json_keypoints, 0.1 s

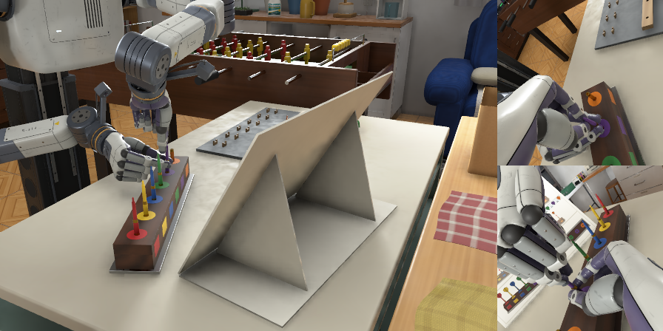R 454 -52 73, 77 58 -27, 60 -80 0, 0, tips 16 37 124, 17 54 125, 6 45 63, -10 43 56, -22 42 51. L 453 -53 110, 0 0 -100, 74 -67 0, 0, tips 14 -41 123, 16 -53 125, 6 -44 66, -10 -42 59, -22 -41 53. Base. Camera 1149 -628 448, -58 71 -40, 77 63 0
{"right": {"points": [361.7, -121.7, 105.8, 447.6, -43.9, 72.9, 459.6, -59.9, 72.8], "thumb": [15.7, 36.9, 124.5], "index": [16.6, 54.5, 125.2], "middle": [6.4, 44.9, 62.9], "ring": [-10.1, 43.1, 56.2], "little": [-22.2, 41.7, 50.8]}, "left": {"points": [453.2, -52.7, 229.6, 460.1, -59.3, 109.5, 445.3, -45.8, 109.6], "thumb": [14.2, -40.6, 122.9], "index": [16.4, -53.0, 125.3], "middle": [6.5, -44.0, 65.7], "ring": [-9.9, -41.7, 58.8], "little": [-21.8, -40.6, 52.8]}, "base": [0.0, 0.0, 0.000]}

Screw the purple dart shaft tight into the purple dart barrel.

{"right": {"points": [360.5, -122.9, 105.9, 446.4, -45.2, 72.9, 458.4, -61.2, 72.8], "thumb": [16.4, 50.5, 119.7], "index": [18.2, 44.2, 121.3], "middle": [6.4, 45.0, 62.8], "ring": [-10.3, 43.1, 56.4], "little": [-21.6, 41.7, 51.5]}, "left": {"points": [454.2, -51.8, 229.1, 463.5, -60.2, 109.2, 444.9, -43.6, 109.1], "thumb": [14.9, -32.5, 123.9], "index": [15.6, -61.8, 125.4], "middle": [6.5, -43.4, 73.7], "ring": [-9.9, -40.8, 64.7], "little": [-20.9, -39.1, 59.3]}}
